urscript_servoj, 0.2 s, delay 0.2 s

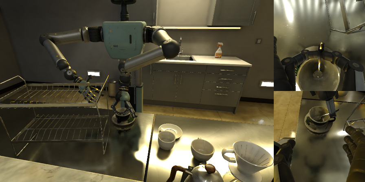R joints 82 67 -119 121 -17 13 131, 411 -107 1032, 8 80 -60, 99 2 16, 111, tips 0 -65 145, 23 64 147, 0 64 147, -23 64 147. L joints 84 22 -115 115 -64 -47 -93, 489 65 964, 50 -5 -86, -6 -100 2, 1, tips 0 13 129, 23 -92 137, 0 -6 130, -23 -97 134. Torso joints 890. Camera 1247 318 1477, -90 -17 -41, -19 98 0
servoj([1.4356, 1.1653, -2.0705, 2.1174, -0.2990, 0.2200, 2.2829]) # right
rq_move(30) # right
set_thumb([0.000, -0.065, 0.145]) # right
set_index([0.023, 0.064, 0.147]) # right
set_middle([0.000, 0.064, 0.147]) # right
set_ring([-0.023, 0.064, 0.147]) # right
servoj([1.4579, 0.3799, -2.0118, 2.0142, -1.1226, -0.8289, -1.6245]) # left
rq_move(253) # left
set_thumb([0.000, 0.013, 0.129]) # left
set_index([0.023, -0.092, 0.137]) # left
set_middle([0.000, -0.006, 0.130]) # left
set_ring([-0.023, -0.097, 0.134]) # left
set_torso([0.890])

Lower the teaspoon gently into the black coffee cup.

servoj([1.4486, 0.3791, -2.0171, 2.0032, -1.1058, -0.8350, -1.6408]) # left
rq_move(255) # left
set_thumb([0.000, 0.010, 0.127]) # left
set_middle([0.000, -0.001, 0.128]) # left
set_ring([-0.023, -0.098, 0.134]) # left
